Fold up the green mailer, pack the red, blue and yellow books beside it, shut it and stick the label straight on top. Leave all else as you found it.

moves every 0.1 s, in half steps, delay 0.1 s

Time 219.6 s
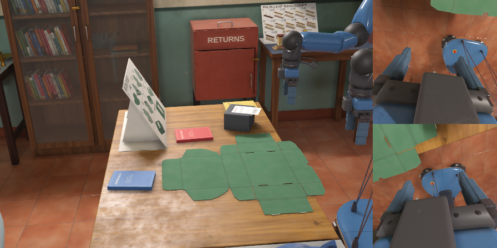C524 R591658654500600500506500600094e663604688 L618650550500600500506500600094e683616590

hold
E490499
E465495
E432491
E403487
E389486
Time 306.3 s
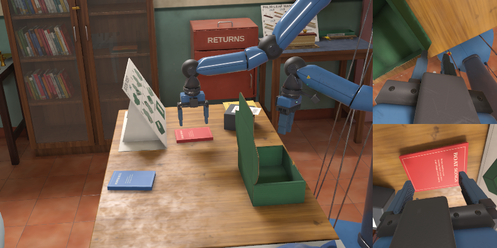C524 R496685661501600500401501489094e573607667 L576669602487599492562514577030e650629567

R500532500
R500520500
R502516500
R514510490500508500500
R531506477500518500500
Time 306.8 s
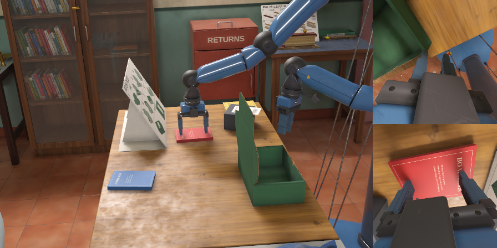C524 R496694661500600500401500490094e570605667 L576669602487599492562514577030e650629567

R545506470500522500500
R549506469500522500500
R549506469500522500500
R549506469500522500500
R547506468500524500500
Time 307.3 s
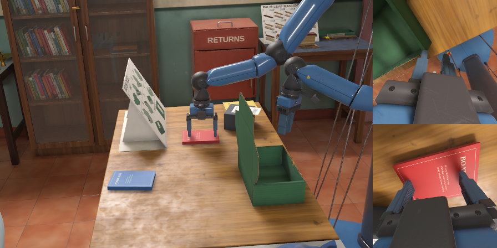C524 R506694654500600500400500508094e582614665 L576669602487599492562514577030e650629567

R547506468500524500500
R547506468500522500500
R547506468500522500500
R547506468500522500500
R547506468500522500500
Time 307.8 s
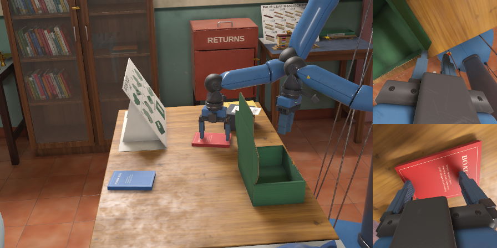C524 R518694645500600500404500529094e595621663 L576669602487599492562514577030e650629567

R548506471500524500500
R548506471500524500500
R547506468500522500500
R547506468500522500500
R547506468500522500500
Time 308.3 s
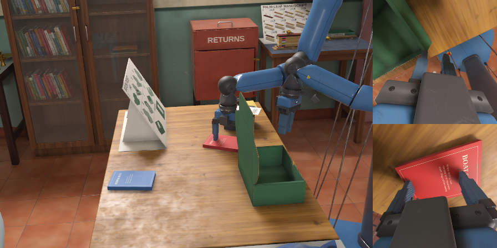C524 R532694636500600500414500551093e607625663 L576669603487599492562514577030e650629567

R547506468500522500500
R535506478500516500500
hold
R504492499
R502474500
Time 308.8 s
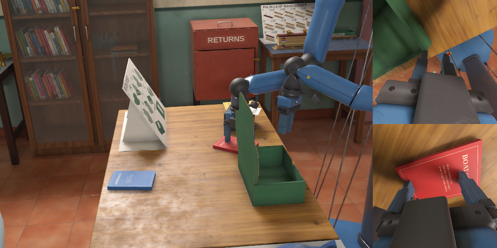C524 R540694631500600500421500562094e612626663 L576669603487599492562514577030e650629567

R500442500
R502416500
R502432500
R502470500
R500494500
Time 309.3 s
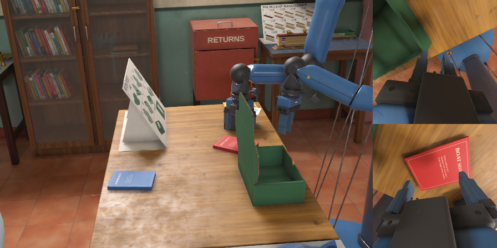C524 R540680631500600500421500562094e613626664 L576669602487599492562514577030e650629567

hold
hold
hold
hold
R500498500
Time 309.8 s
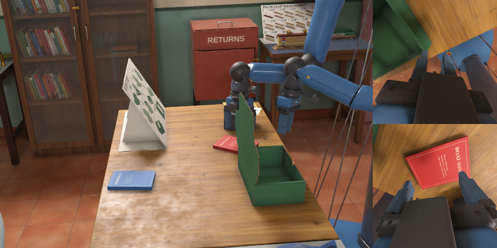C524 R540679631500600500421500562094e613626663 L576669602487599492562514577030e650629567

R500498500
hold
hold
R488494508500478502460 L492500509500498500470
R477488516497454504460 L482500517
R472488519497446506460 L480498521500496500500
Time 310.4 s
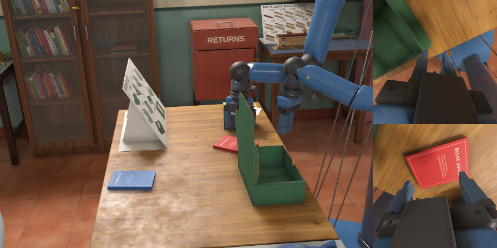C524 R538678632499600500415499552094e611626664 L575669604487599492561514578030e648629568

R472488519497446506500 L480500521
R472488517499446506460 L480498521500496500500
R474488517499446506460 L480498521
R474488517499444504460 L480500521500496500500
R474488517497444504460 L480500519
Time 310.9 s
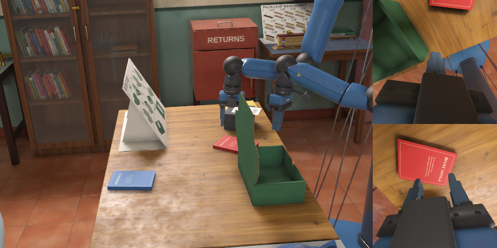C524 R531675637496600496400496503054e608625664 L569669609488599491558514580000e641628573

R474488517497446506460 L480498519502496500500
R474488519499446506464 L480498521
R474488517499446506500 L482500521500498500500
R474486517497446506500 L482500521500496500500
R474486517497446506500 L480498521500496500500
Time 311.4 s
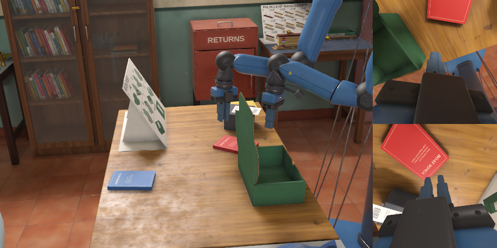C524 R524672641495599491410491457007e604624665 L564669614488599491556514582000e636627576

R474488517499446504500 L480498521500496500500
R474488517499446504500 L480500519
R476488518497448506500 L482500517500498500500
R486492511497468504500 L489498512
hold
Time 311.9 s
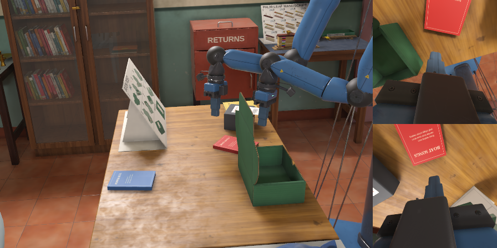C524 R516668647496599486446486417000e597622667 L558669620489599490553514583000e630625581

hold
hold
L500500498
hold
hold
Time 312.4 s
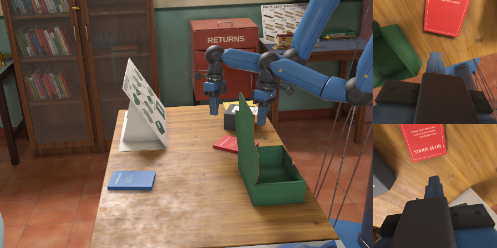C524 R516668647496599486447486416000e597622667 L558669620489599490553514583000e630625581

hold
R500534500 L502532500500498500500
R498570498500498500500 L502566500
R498584498 L500580500500498500500
R498580500 L500580500
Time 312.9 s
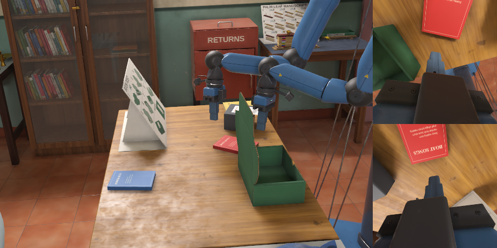C524 R516676647497599486447486416000e597622667 L558676620489599490553514584000e630625581

R498576500 L500576500502498500500
R500570500 L500570502
R502550500 L500550500
R502526500 L500526500
R507510495 L493510505
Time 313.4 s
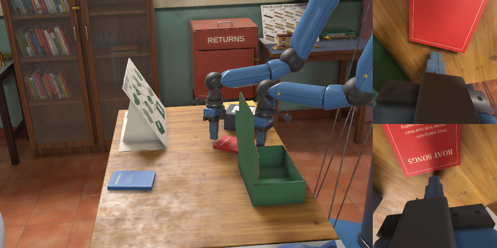C524 R516695646497599486448486416000e595621666 L558695620489599491551514585000e629625581

R514502492 L486502508
R514500492 L488498508
R509500494 L491498506
R507500495 L493500505
R509500494500498500500 L491498506
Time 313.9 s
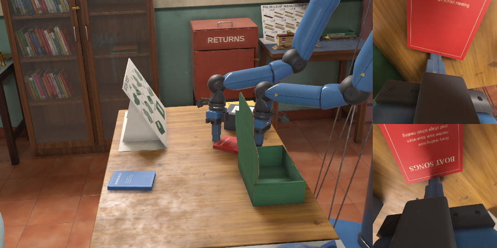C524 R518697645496599486448486416000e597622666 L556697622489599491551514585000e627624583

hold
hold
R511504496
R511504496499500496500
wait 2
R511492496 L491486506
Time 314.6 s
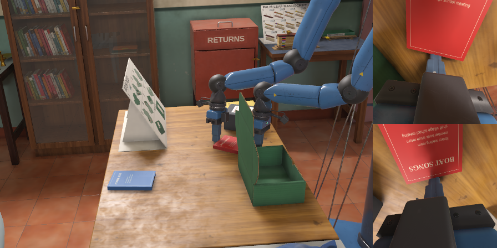C524 R518696645494599487448486416000e598622666 L556697622491599490551514585000e626623583

R511478496 L491472506
R511456496 L491448506
R511434494 L491424506
R511424494 L491414506
R514424492 L491416502501502504500
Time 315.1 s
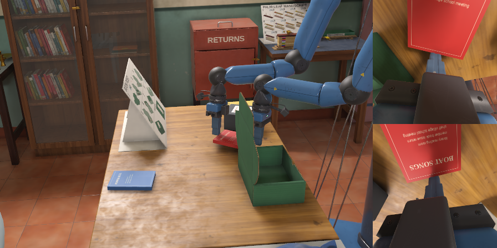C524 R518687645494599487448486416000e600623666 L556688622491599490552514585000e627624583

R525430485499504496500 L498422487501506504500
R538440473497512495500 L508430469503512505500
R555462456497518493500 L519452447503520505500
R568482446497522493500 L527476432503526505500
R575496441497524495500 L531490424503528505500
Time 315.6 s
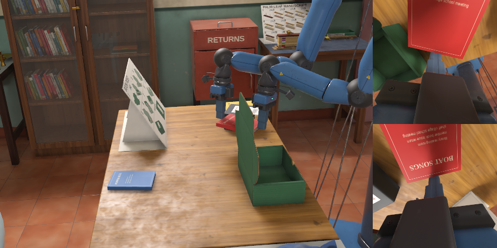C524 R525669639493599487439486422000e607625665 L560670612490599491561514578000e636627575

R577500440497526495500 L529492424501528504500
R575502437497526495500 L529494426502528502500
R573502437497526495500 L528496430504528503500
R573502437497526495500 L526496430503528505500
R574502433497526495500 L522496429503528505500
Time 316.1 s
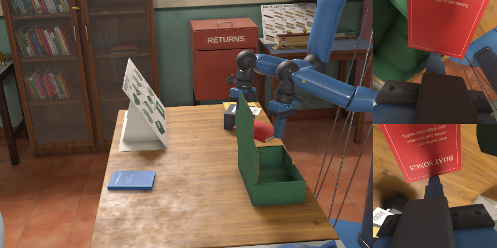C524 R541669626490599490423486438000e618627665 L570669592489599494577513563000e649629567

R565500427494526497500 L512496425503530505500
R552500422494528497500 L497494420503532505500
R535500415494530497500 L479494419503532505500
R521500412494530497500 L467496418503532505500
R516498409494528497500 L463498419504532503500
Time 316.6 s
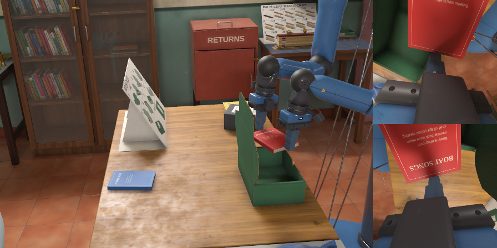C524 R555669609487599493409485462000e622628664 L573669568487599497591513539000e658628566

R514496407494528497500 L461498419504532503500
R514496407492530498500 L462498421504534503500
R513494411492528498500 L467496430504532503500
R510494439494516499500 L481496462504520503500
hold
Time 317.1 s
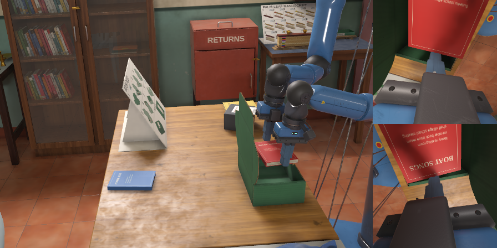C524 R558670588486599497402486489000e615625652 L564669544486599501598513512000e647628564

L500500512
hold
hold
hold
L500500510
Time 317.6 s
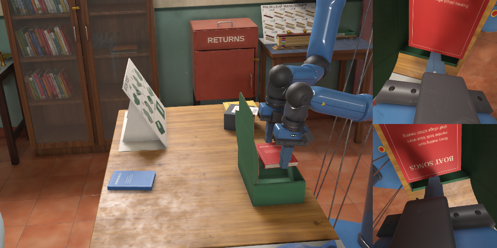C524 R559670586486599497401486492000e615624650 L563669542486599501599514509000e646628564

hold
hold
hold
R497526483 L495532515
R492558480 L491564517
